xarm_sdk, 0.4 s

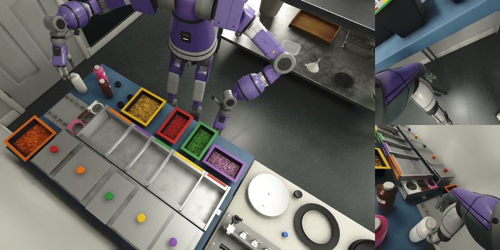R 368 -491 1008, 0 0 -100, 97 26 0, 63, tips 15 8 125, 23 86 126, 6 86 125, -10 40 66. L 273 279 750, -25 0 -97, -97 1 25, 96, tips 15 12 123, 21 -106 124, 4 -106 125, -13 -107 122. Base. Camera 882 268 1894, -43 -12 -89, -32 95 3
right.set_servo_cartesian([367.9, -490.9, 1008.4, 179.8, 0.0, 104.8])
right.set_gripper_position(556)
right.move_thumb(15.1, 8.0, 124.9)
right.move_index(23.4, 85.7, 125.7)
right.move_middle(6.2, 85.8, 125.2)
right.move_ring(-9.9, 40.3, 65.9)
left.set_servo_cartesian([273.2, 279.0, 750.3, 165.7, -0.1, -90.3])
left.set_gripper_position(850)
left.move_thumb(15.1, 12.0, 123.1)
left.move_index(21.1, -105.7, 124.2)
left.move_middle(4.0, -106.2, 125.3)
left.move_ring(-12.5, -106.9, 121.5)
base.move(0.0, 0.0, 0.0)

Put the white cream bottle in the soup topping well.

right.set_servo_cartesian([367.9, -491.0, 984.6, 179.8, 0.0, 104.8])
right.set_gripper_position(555)
right.move_thumb(15.1, 8.1, 124.9)
right.move_index(23.4, 85.9, 125.7)
right.move_middle(6.2, 86.0, 125.2)
right.move_ring(-9.9, 41.0, 65.2)
left.set_servo_cartesian([273.2, 278.9, 750.3, 165.7, -0.1, -90.3])
base.move(-0.1, 0.1, 0.0)
